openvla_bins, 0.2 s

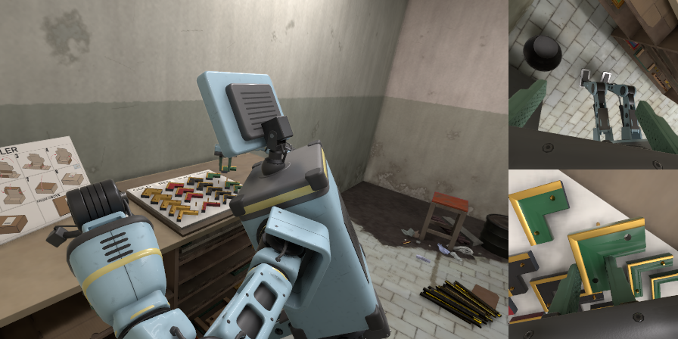R -149 -3 1503, -11 94 33, 99 8 10, 30. L -267 228 597, -6 82 57, 21 -54 81, 110. Base. Camera 1486, 11 -94 -34

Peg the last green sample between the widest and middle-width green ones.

111 143 136 128 128 128 2 128 128 128 128 128 128 255 128 128 128
